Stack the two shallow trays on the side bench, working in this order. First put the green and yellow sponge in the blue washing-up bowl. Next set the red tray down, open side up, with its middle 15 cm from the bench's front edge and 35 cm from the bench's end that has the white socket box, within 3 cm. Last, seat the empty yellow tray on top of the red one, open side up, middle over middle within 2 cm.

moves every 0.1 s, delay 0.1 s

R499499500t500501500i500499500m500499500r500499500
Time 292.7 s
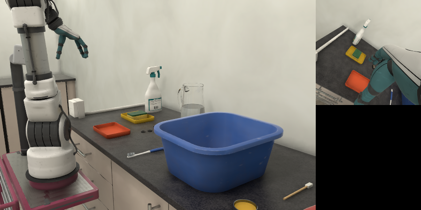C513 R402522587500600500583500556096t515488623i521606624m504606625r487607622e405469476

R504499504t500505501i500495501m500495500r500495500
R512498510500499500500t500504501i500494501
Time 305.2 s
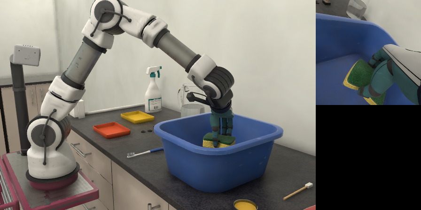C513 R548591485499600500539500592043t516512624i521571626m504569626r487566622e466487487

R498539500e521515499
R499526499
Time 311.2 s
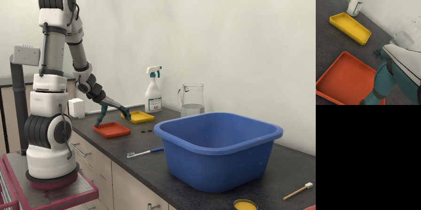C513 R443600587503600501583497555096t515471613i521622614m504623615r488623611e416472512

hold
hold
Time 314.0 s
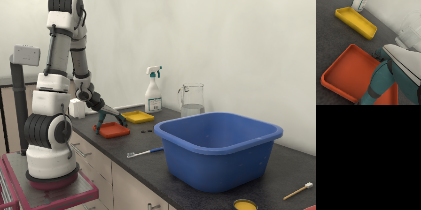C513 R442609587502600502583497556096t516480619i521613620m504611623r488611619e420475521

R499498499
R499493500
R499485502
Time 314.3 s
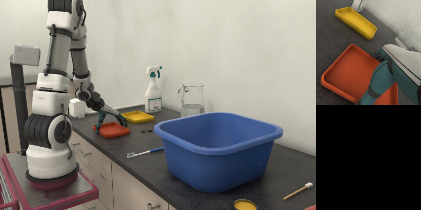C513 R442608587501600502583498556096t515480619i521613620m504611623r488611619e419474519

R497479510
R494475525
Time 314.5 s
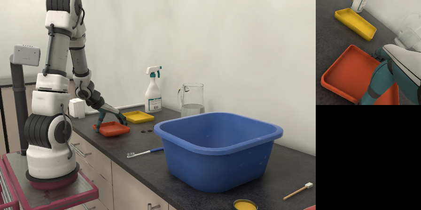C513 R442603589502600502583498556096t515480619i521613620m504611623r488611619e418473516

R491483537499500499500
R489498544
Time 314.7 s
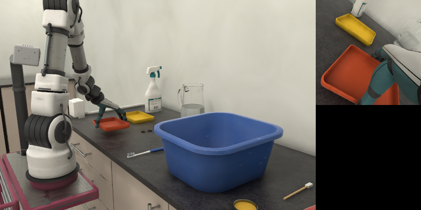C513 R440599597502600501583498556096t515480619i521613620m504611623r488611619e418474518

R490511539t497510503m501493502r501496501
R493519525500500500500
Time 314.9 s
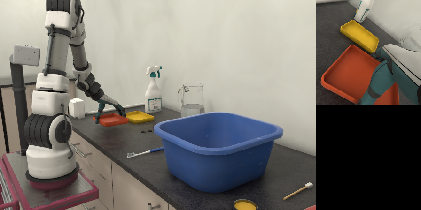C513 R439601604502600501583498556096t515480619i521613620m504611623r488611619e420477527

R497519511
R498515503
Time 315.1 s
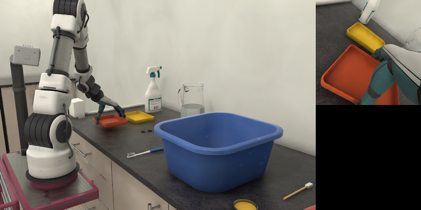C513 R438607609502600500583498556096t515480619i522613620m505611623r488611619e422480532

R499507500
hold
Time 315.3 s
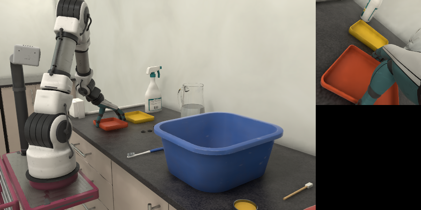C513 R438609609502600501583498556096t515480619i522613620m505611623r488611619e422481534

R499500499
hold
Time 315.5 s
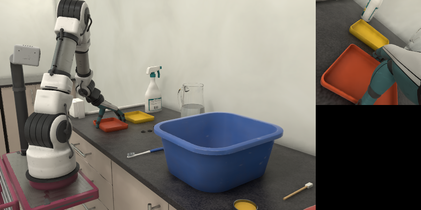C513 R438609609502600501583498556096t515480619i522613620m505611623r488611619e422481534

hold
Rt500506503i500493503m500497501r500498501
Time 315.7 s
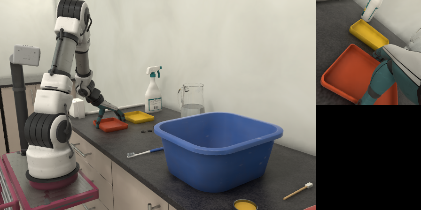C513 R438609609502600501583497556096t515480619i522613620m505611623r488611619e422481534

Rt501500500i500500501m500499500r500500501
Rt499498499i500502499m500502499r500502499
Rt500497498i500503497m500504497r500503497
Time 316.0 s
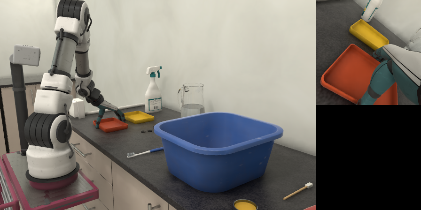C513 R438609609502600501583497556096t515478618i522616620m505612623r488612619e422481534

Rt500492495i500507493m500512491r500512491
Rt500491493i500508492r500510493
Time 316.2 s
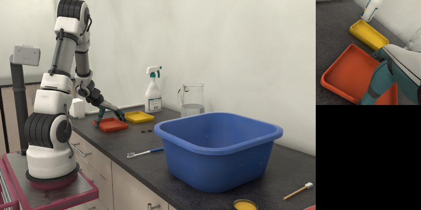C513 R438608609503600501583497556096t515476617i522617619m505614621r488613618e422481534

Rt498494495i500508492m499507495
Rt500500499i500502498
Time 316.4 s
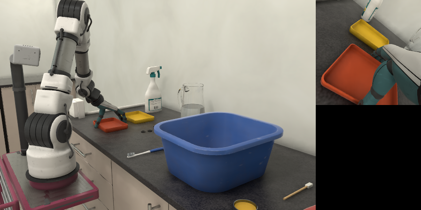C513 R438609609502600501583498556096t515469612i522623613m505623615r488622612e422481534

Ri499498501r499501499
hold
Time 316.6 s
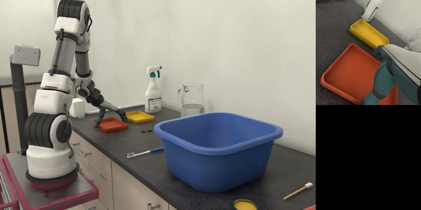C513 R438609609502600501583498556096t515469612i522625612m504623615r488623611e422481534

hold
R500489500
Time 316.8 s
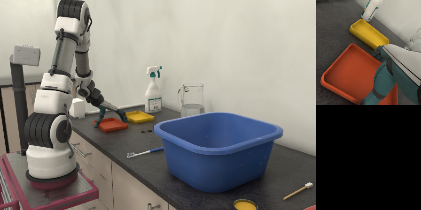C513 R438609609502600501583498556096t515470613i521622613m504623615r487623611e422481534

R502478502
R509469510
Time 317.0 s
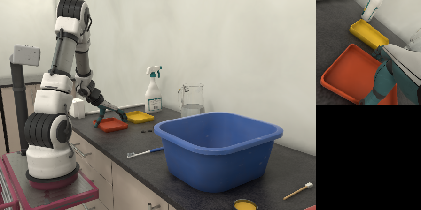C513 R438605609502600501583498556096t515471613i521622613m504623615r487623611e421479531

R517467520
R527477530
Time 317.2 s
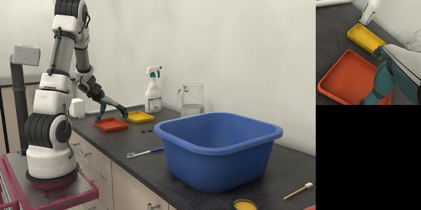C513 R441599612502600501583498556096t515471613i521622613m504623615r487623611e422478528

R533490537
R537498540501501500500
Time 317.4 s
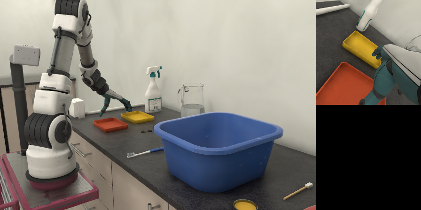C513 R447596619502600501583498556096t515471613i521622613m504623615r487623611e426480532

R536499540
R535500538
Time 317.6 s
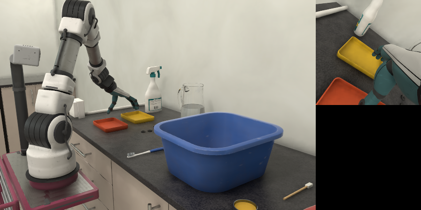C513 R457596630502600501583498555096t515471613i521622613m504623615r487623611e431484537

R533502536
R523506527
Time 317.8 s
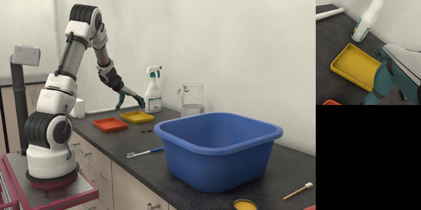C513 R465596638502600501583498555096t515471613i521622613m504623615r487623611e436488542

R514509516
R505506506
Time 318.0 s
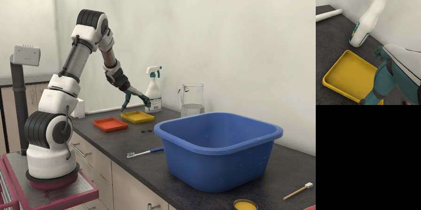C513 R468598641502600501583498555096t515471613i521622613m504623615r487623611e438491546

R501502501
hold
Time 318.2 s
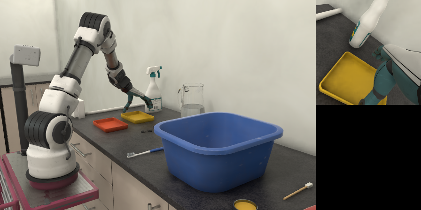C513 R469599642502600501583498555096t515471613i521622613m504623615r487623611e438492546

hold
hold
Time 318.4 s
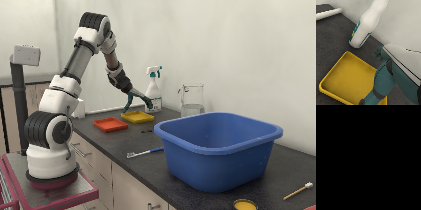C513 R469599642502600501583498555096t515471613i521622613m504623615r487623611e438492546

R499498500
R499503500
R499512500500499500500
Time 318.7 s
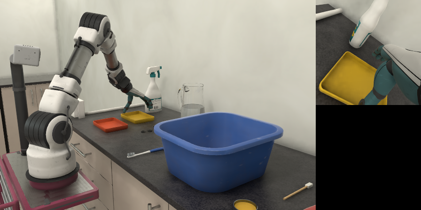C513 R469600642502600502583497555096t515471613i521622613m504623615r487623611e438492547

R499519500
R499519500
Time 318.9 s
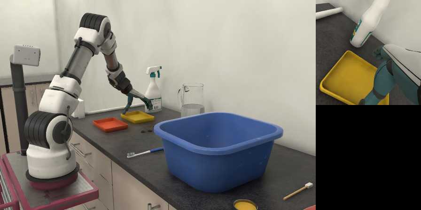C513 R469604642502600501583498556096t515471613i521622613m504623615r487623611e439494549

R499515499
R499506499
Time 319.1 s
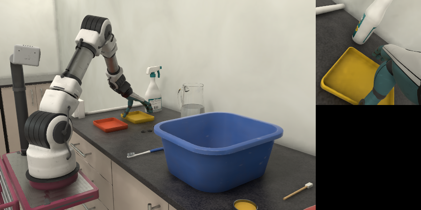C513 R469608642502600501583498556096t515471613i521622613m504623615r487623611e439495550

hold
hold
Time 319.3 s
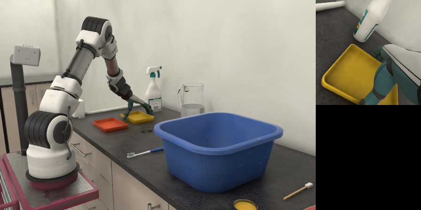C513 R469609642502600502583498556096t515471613i521622613m504623615r487623611e439496551

Rt500506504i500489508m500488508r500489508
Rt500511507
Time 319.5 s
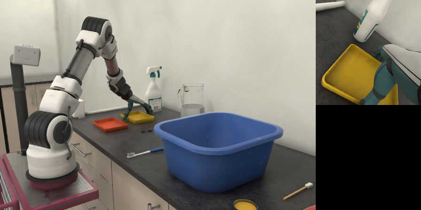C513 R469609642502600502583498556096t515471613i521621615m504621616r487622612e439496551

Ri500488508m500488508r500488508
Rt500504503i500498501r500494503
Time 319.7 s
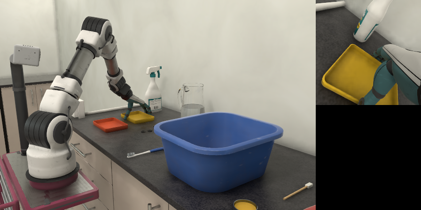C513 R469608642502600502583497556096t515476617i521615620m504613623r487613619e439496551

Rt500498498i500496502m500499500r500499500
Rt500504501i500492503m500498499r500498501
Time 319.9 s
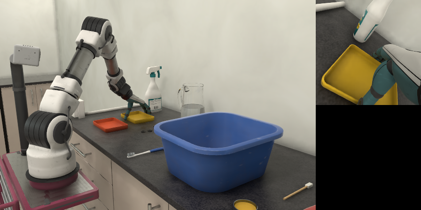C513 R469609642502600502583497556096t515475616i521614620m504612623r487612619e439495551

Rt500512504i500489504m500497500
Rt500514505m500495500r500498501
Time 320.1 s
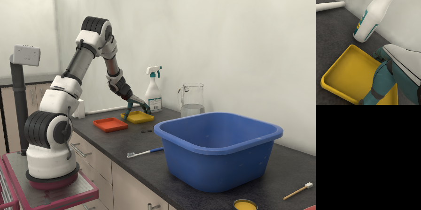C513 R469609642502600502583497556096t515477617i521612621m504611622r487611619e439495551

Rt500514505i500487505m500492503r500497501
Rt500514504m500491503r500496501
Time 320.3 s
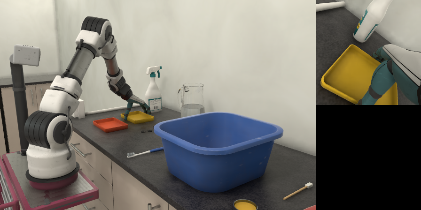C513 R469609642502600502583497556096t516479618i521613620m504611622r487611619e439495551

Rt499513504i500486505
hold
hold
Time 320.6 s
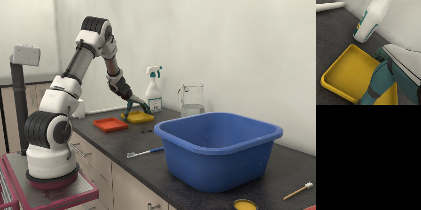C513 R469608642502600502583497556096t516480619i521613621m504611624r487611619e439495551

R499498500
R499496500
R499488499
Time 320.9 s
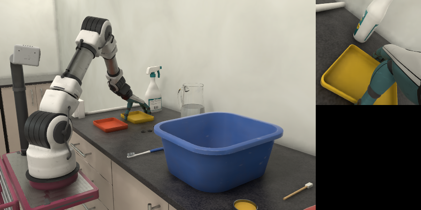C513 R469608642502600502583497556096t516480619i521613621m504611624r487611619e439495550

R498479497t497511503r501496501
R490469489
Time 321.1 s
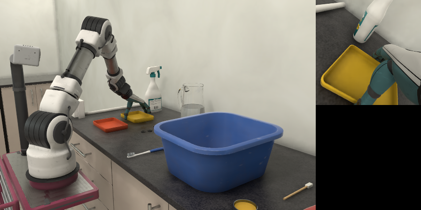C513 R469604642502600502583497556096t516480619i521613621m504611624r487611619e439493548

R481466479
R471475468
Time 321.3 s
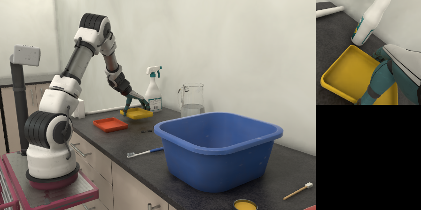C513 R466599639502600502583497556096t516480619i521613621m504611624r488611619e436488542

R464490462499501500500
R461497459
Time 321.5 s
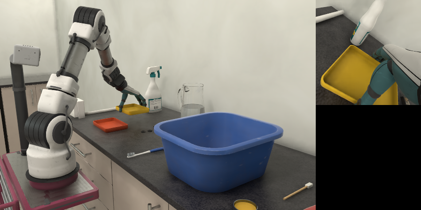C513 R457595630502600502583497556096t516480619i521613621m504611624r488611619e431484536

R461499459
R462501460
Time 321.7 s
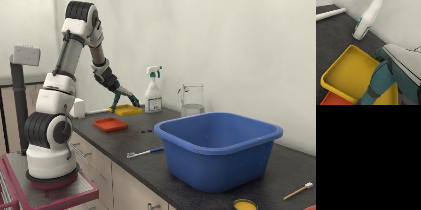C513 R451595623502600501583497555096t516480619i521613621m504611624r488611619e426480531

R466504463t496511503m501491502
R475510473
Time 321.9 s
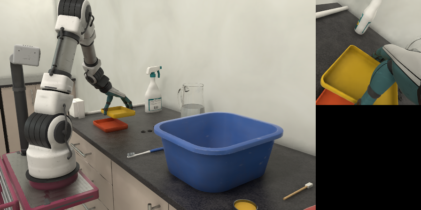C513 R443595615502600501583497555096t516480619i521613621m504611624r488611619e422477527

R486515484
R494511493
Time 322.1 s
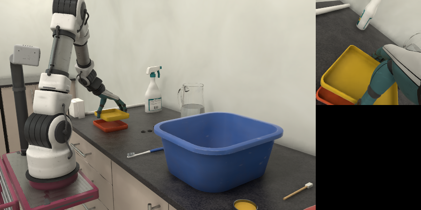C513 R438598610502600501583497555096t515480619i521613621m504611624r488611619e421477527

hold
hold
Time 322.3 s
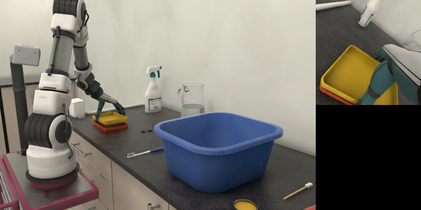C513 R437600609502600501583498555096t515480619i521613621m504611624r488611619e421477527

hold
R500501500501500500500
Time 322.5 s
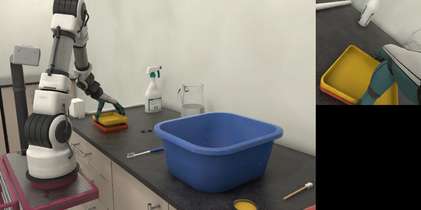C513 R437600609502600501583498555096t515480619i521613621m504611624r488611619e421477527

R500504500503500501500t497510502m501491501r500495502
R500505500
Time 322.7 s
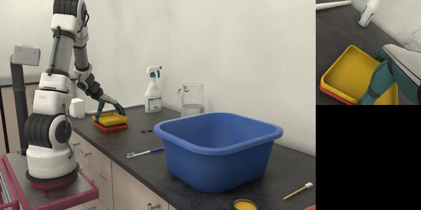C513 R438601609502600503583497555096t515480619i521613621m504611624r488611619e421478528

R499504499502500501500
Ri499486505r500493502
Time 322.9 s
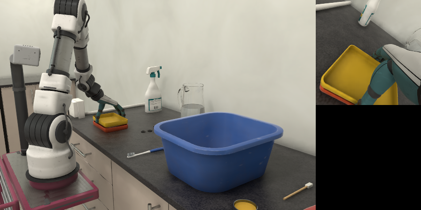C513 R438602609501600504583497555096t515480619i521613621m505610624r488611620e421478529

hold
hold
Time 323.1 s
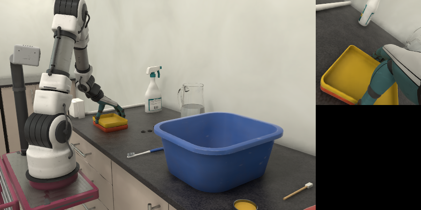C513 R437603609501600505583497555096t516480618i521614621m504611624r487611620e421478529

Rt499505502i499493503m500496501r500497501
Rt500501500i500499500m500501500r500501500
Rt501498499i500502499m500502499r500503499
Rt500496498i500503497m500504497r500504497
Rt502491495i500509493m500512491r500512491
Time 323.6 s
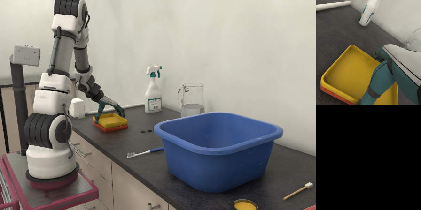C513 R437603609501600505583497555096t516478617i521616619m504613622r487613618e421478529

Rt499489492i500509492r500509493
Rt497495496i500506495m500508494r500508495
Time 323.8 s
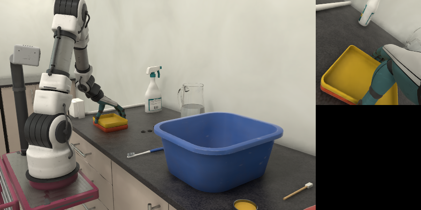C513 R437603609501600505583497555096t517473615i521620616m504619618r487619614e421478529

Rt498500499i500501499m500502498r500502498
R499494500
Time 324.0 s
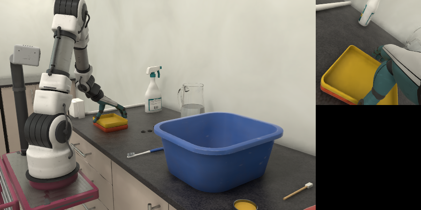C513 R437603609501600505583497555096t515469612i521624612m504624615r487623611e421478529

R499485500
R499473499
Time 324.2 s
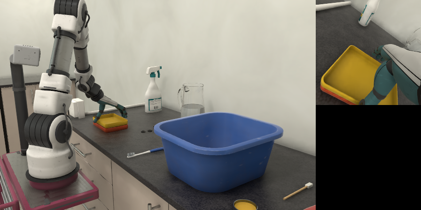C513 R437601609501600505583497555096t515470613i521623613m504623614r487623611e421477526

R498461498
R497453497
